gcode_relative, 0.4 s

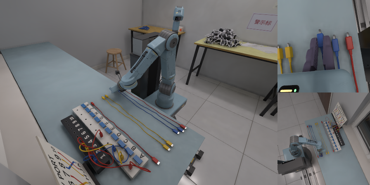R -151 -355 29, -77 0 -64, 0 100 0, 11. Base. Camera 478 -781 555, -55 58 -60, 72 70 2

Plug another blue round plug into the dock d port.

G91 G1 X-48.2 Y-13.7 Z34.0 A-2.0 B-12.7 C-1.8 S5.0
